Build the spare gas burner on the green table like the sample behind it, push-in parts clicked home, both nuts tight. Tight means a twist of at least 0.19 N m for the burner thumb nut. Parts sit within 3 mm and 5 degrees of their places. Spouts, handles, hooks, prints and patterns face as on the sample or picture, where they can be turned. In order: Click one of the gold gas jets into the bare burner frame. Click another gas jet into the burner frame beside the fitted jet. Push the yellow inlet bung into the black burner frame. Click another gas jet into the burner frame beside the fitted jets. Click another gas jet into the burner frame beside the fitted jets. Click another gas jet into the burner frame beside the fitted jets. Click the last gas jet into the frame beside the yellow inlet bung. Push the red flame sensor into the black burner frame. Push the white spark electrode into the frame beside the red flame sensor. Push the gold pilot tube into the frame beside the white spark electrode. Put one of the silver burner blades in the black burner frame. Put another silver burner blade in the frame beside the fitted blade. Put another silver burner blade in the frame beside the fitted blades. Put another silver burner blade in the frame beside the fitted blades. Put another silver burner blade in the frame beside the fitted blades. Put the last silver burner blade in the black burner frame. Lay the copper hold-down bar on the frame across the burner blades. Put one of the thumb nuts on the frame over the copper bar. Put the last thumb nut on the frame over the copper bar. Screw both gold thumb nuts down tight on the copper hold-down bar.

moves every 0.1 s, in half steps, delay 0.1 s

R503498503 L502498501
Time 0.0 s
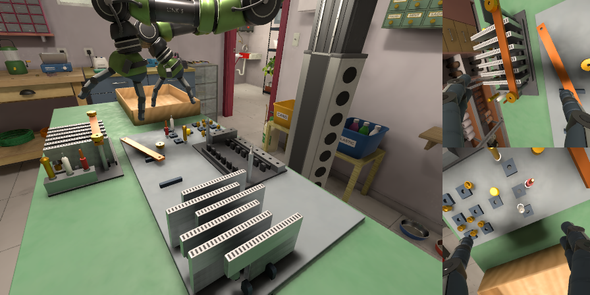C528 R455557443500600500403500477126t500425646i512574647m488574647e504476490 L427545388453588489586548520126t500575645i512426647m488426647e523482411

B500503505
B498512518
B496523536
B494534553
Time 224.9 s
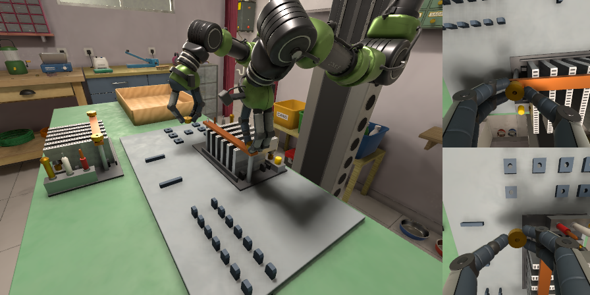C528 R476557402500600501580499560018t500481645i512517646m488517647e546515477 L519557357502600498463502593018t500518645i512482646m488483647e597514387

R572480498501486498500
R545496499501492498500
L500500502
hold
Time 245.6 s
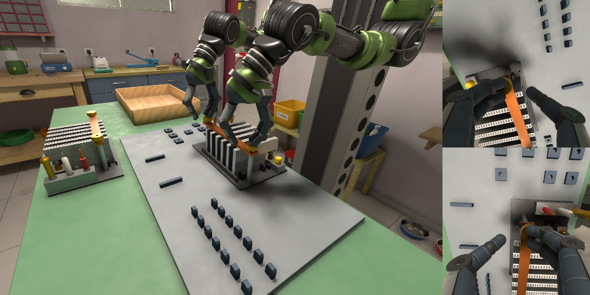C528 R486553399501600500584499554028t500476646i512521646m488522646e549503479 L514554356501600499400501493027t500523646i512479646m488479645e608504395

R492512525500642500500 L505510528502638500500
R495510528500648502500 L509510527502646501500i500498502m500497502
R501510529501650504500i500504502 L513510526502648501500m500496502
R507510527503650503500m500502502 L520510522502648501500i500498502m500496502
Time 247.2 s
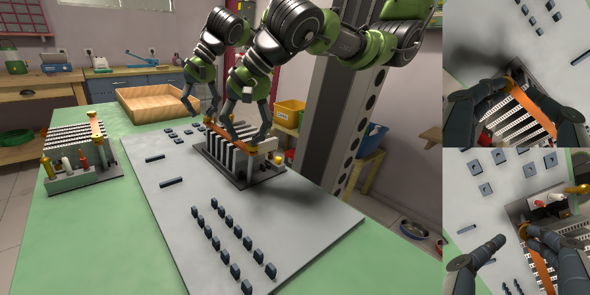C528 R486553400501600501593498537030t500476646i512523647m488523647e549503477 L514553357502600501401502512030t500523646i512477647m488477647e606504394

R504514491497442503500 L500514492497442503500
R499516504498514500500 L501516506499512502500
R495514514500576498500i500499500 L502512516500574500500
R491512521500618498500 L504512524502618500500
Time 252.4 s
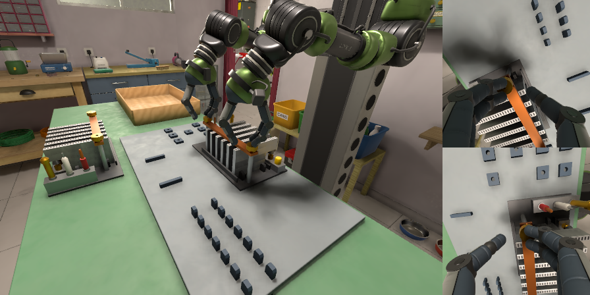C528 R486554399501600500590499543027t500476646i512520645m488520646e549503479 L514554356501600500400501505027t500523646i512478646m488479646e607504395

R497510528500648502500i500504502m500503502 L511510526502646501500i500499501
R501510529502652501500m500503502 L514510523502648501500i500498502m500497502
R507510527503652503500i500505502m500504502 L520510520502648501500m500496502
R513510526503644503500i500506503 L521508517504640501500
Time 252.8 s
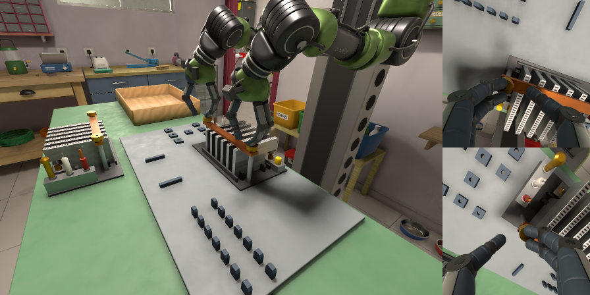C528 R486554403501600498592498462027t500476646i512520645m488521646e546501472 L516554360501600498436502577027t500523646i512478646m488480645e602503391

R511510518505604503500m500504502 L518508512504602501500m500495502
R505510513i500507503m500505502 Li500498502
R502510508 Li500498502m500495502
Ri500507502
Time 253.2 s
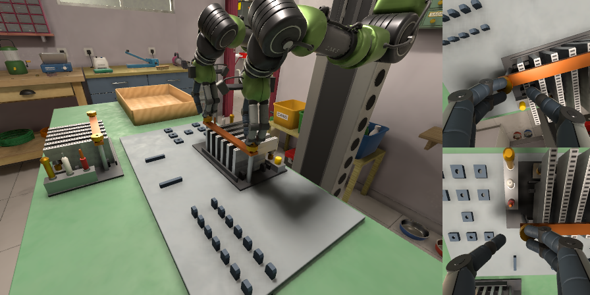C528 R487554406500600499559499419028t500476646i512520646m488522646e542499466 L518554361500600498484502599028t500523646i512478646m488479646e596501388

R501510504502504501500i500507502m500504502 L501510504504504499500m500495502
Ri500508502m500504502 Lm500495502
Rm500504502 Lm500495502
hold
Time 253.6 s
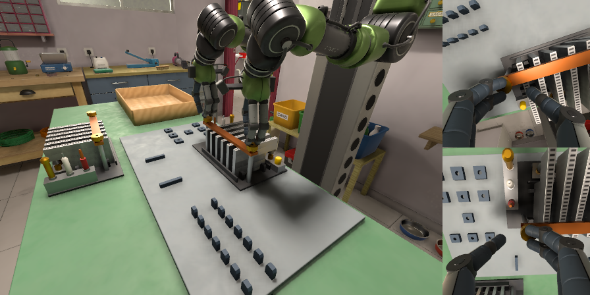C528 R487554406500600499558499418029t500476646i512522646m488523646e542499465 L518554361500600498485502599029t500523646i512477647m488478647e595501387

Lm500495502
R501506504 L503506503
R503498503i500508503 L503496503
R500494498502476501500 L498492500504476501500
R494494491502430501500 L491494496502432501500m500495501
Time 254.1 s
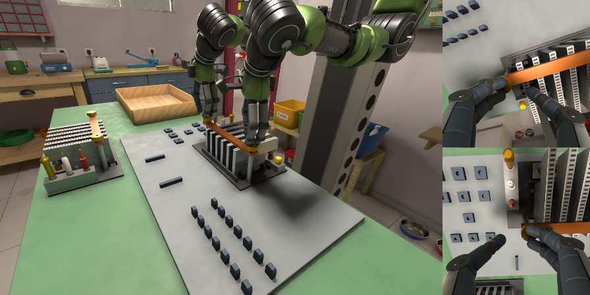C528 R487553406500600499558499418030t500476646i512523647m488524647e542499465 L518553361500600498485502599030t500523646i512477647m488477648e595501387

R490496484500388502500 L483494492502390501500
R491496482500364502500m500499500 L483496490500366502500i500501499m500501499
R495498481499356502500i500502500m500497499 L486496487500360502500m500503499
R499498480499352502500i500500499 L488498485500358502500i500501499m500504499
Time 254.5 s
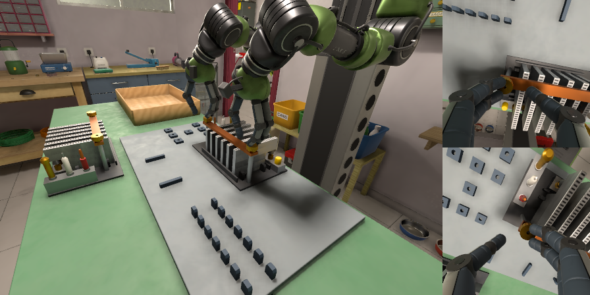C528 R485553403502600500594498467034t500476646i512528649m488525648e546501470 L515553359501600499431501573031t500523646i512477648m488474648e600503390

R502498477499352502500i500496498m500498499 L491498480500356502500m500503499
R507498478497354503500i500495498 L494498477499356502500
R505504480497380503500i500495499 L497504480499382502500
R503512489497426503500 L499512488499426502500
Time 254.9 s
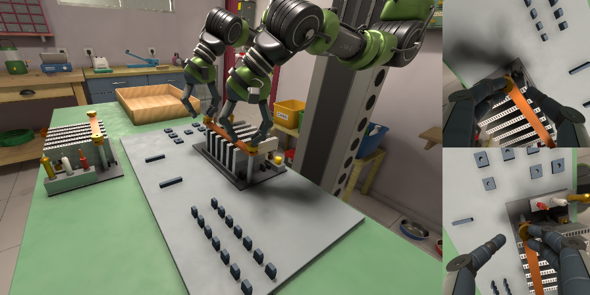C528 R486553399501600501582499557030t500476646i512524647m488523647e549503479 L514553355501600501401501490029t500523646i512477647m488477647e608504395

R500516500499492502500 L500516502499492502500
R497514513498560500500 L502512514498558500500
R493514520500610500500i500499500 L504512522500606498500
R492512525500638500500 L503510526500632500500
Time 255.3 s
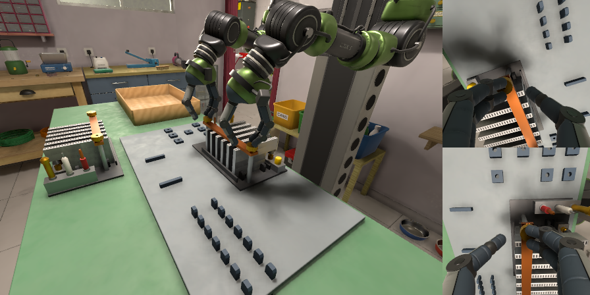C528 R486554399501600500586500552028t500476646i512521646m488522646e549503479 L514554356501600500400501495027t500523646i512478646m488480646e608504395

R494512526500648502500 L506510525502642500500m500497501
R499510529500652502500i500503501 L513510526502646501500m500496501
R505510528501654504500i500504502 L516508523504648501500
R511510526503654503500m500503502 L521508519504648501500m500495502
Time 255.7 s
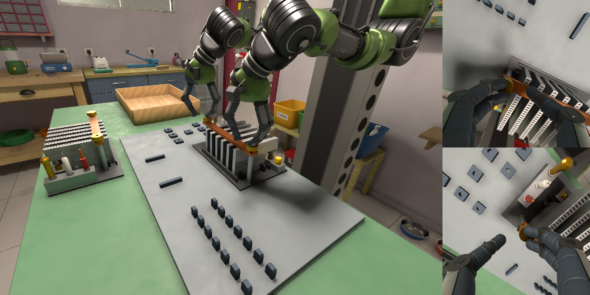C528 R486554403502600498596498472027t500476646i512519645m488522646e547502473 L515554359501600498427502568027t500523646i512478646m488480645e603503392

R512506522505632503500i500506503 L520504515504628501500
R506496517505586503500 L513496511504584501500m500495502
R500492506504520501500i500507503 L501492506504520501500i500502501m500495502
R491494496502448501500i500507502m500499501 L489492499504450499500i500503501
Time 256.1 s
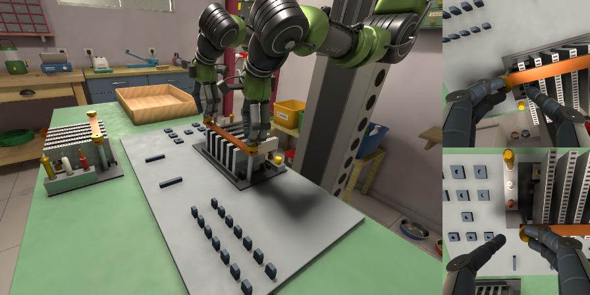C528 R488553406500600499558499419030t500476646i512521647m488525647e543499466 L518553361500600498482502598030t500523646i512475647m488478647e596502388

R486496487500394502500 L484492494502398500500
R490496484501364504500i500504500m500498500 L483494492502368501500i500501500m500499500
R495496481501354504500m500498499 L487496489500358502500m500502499
R498498478499350502500i500500499m500499499 L488498485500356502500i500500499m500503499
